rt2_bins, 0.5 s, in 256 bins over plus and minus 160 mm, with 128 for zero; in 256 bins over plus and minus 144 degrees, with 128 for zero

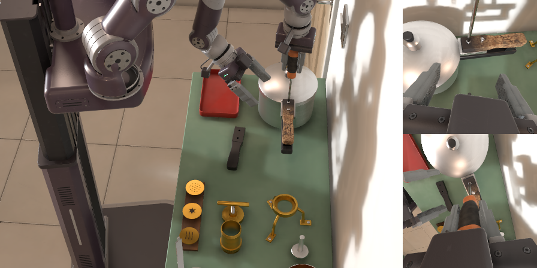R 514 -45 293, 0 0 -100, 94 -35 0, 30. L 434 -11 177, 66 -35 -67, -47 -88 -1, 94. Base. Camera 185 -1315 1534, 4 65 -76, 100 -9 -2

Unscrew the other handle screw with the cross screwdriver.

0 130 128 128 128 128 182 199 128 128 128 128 128 128 0 128 128 128
